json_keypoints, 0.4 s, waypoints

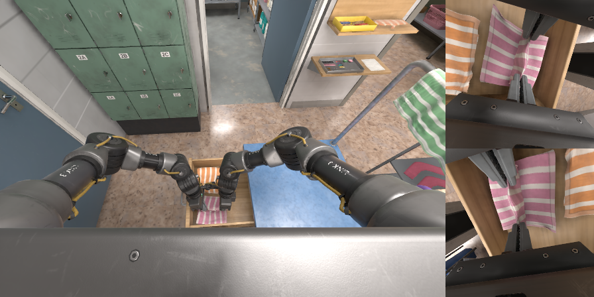R 304 -1 795, -29 10 -95, 96 0 -30, 3. L 304 89 795, -29 -25 -93, -96 0 30, 4. Base. Head 0 58. Camera 119 0 1625, 53 0 -85, 0 -100 0
{"right": {"points": [339.8, -13.8, 909.0, 293.4, -1.5, 798.4, 315.6, -1.4, 791.5]}, "left": {"points": [338.7, 118.1, 906.1, 293.0, 88.7, 798.5, 315.7, 88.7, 791.5]}, "base": [0.0, 0.0, 0.000], "head": [-0.001, 1.013]}

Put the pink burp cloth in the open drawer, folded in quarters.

{"right": {"points": [365.9, -13.8, 893.2, 317.0, -1.8, 783.6, 340.4, -1.9, 775.9]}, "left": {"points": [364.8, 117.7, 890.4, 316.4, 88.3, 783.8, 340.7, 88.3, 775.9]}}
